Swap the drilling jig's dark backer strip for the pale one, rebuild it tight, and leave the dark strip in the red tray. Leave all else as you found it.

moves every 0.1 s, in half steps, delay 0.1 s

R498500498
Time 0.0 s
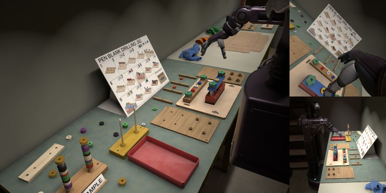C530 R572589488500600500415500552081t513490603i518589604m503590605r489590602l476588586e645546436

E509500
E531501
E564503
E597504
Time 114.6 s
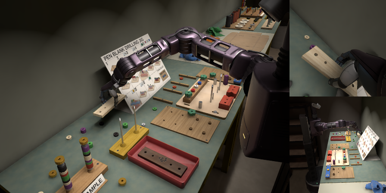C530 R456625453500600500412500547041t512512604i521566605m505566605r491536547l482534543e538565467

B499498497
B499498497
B498498496
B498497496
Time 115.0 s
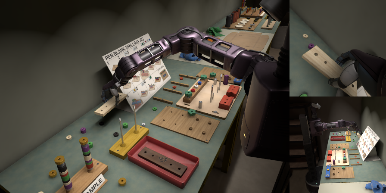C530 R457625454500600500412500548041t513512604i521566606m505566605r491536547l482534543e539565469

B498497496
B498496496
B498496495
B498496495
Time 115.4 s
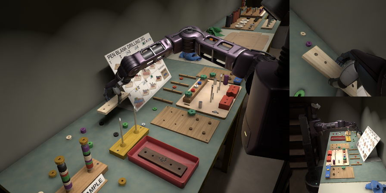C530 R459625457500600500413500549041t513512604i521566606m505566605r491536547l482534543e542565470

B498497494
B497496494
B497496494
B497496494
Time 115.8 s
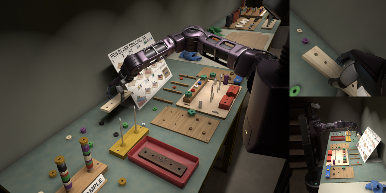C530 R462625460500600500414500550041t513512604i521566606m505566605r491536547l482534543e545565473

B497496494
B497495494
B497495494
B497496493
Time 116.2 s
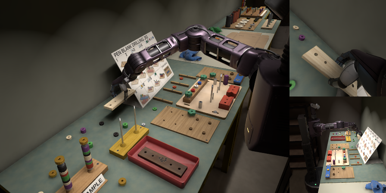C530 R466625465500600500415500552041t513512604i521566606m505566605r491536547l482534543e549565475

B497496493
B497495493
B497495494
B497496494
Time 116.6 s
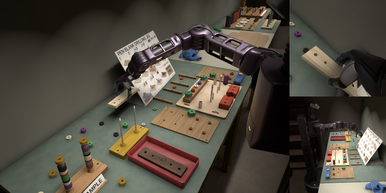C530 R470625469500600500416500554041t513512604i521566606m506566605r491536547l482534543e553565477

B497496494
B498495493
B498495493
B497496494
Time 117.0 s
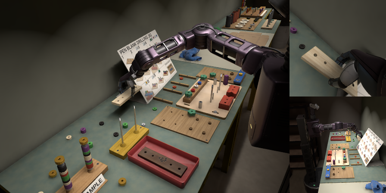C530 R474625473500600500417500555041t512512604i521566606m506566605r491536547l482534543e557565480

B497496495
B497496495
B498497494
B498497495
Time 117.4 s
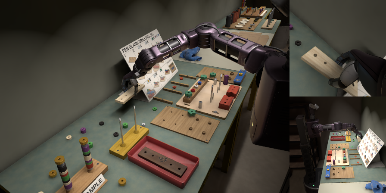C530 R477625476500600500417500556041t512512604i521566606m506566605r491536547l482534543e560565482

B498497495
B498497496
B498497496
B498497496
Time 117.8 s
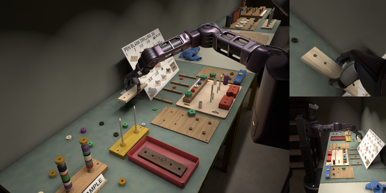C530 R480625479500600500418500558041t511512604i521565606m506566605r491536547l482534543e563565483

Rt503522496i498490498l500501499 B499497496
B499498497
B499498498
B499499498
